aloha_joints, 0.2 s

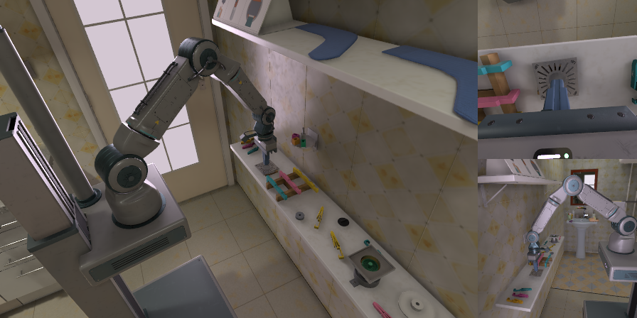R joints -10 49 -2 98 3 34 13, 589 84 42, 0 0 -100, 11 99 0, 0. Torso joints 491. Base. Camera 73 -727 768, 35 73 -59, 86 -50 -10
[-0.183, 0.857, -0.038, 1.703, 0.061, 0.586, 0.219, 0.00, 0.491, 0.000, 0.000, 0.000]

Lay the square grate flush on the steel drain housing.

[-0.182, 0.874, -0.037, 1.698, 0.061, 0.573, 0.219, 0.00, 0.491, 0.000, 0.000, 0.000]
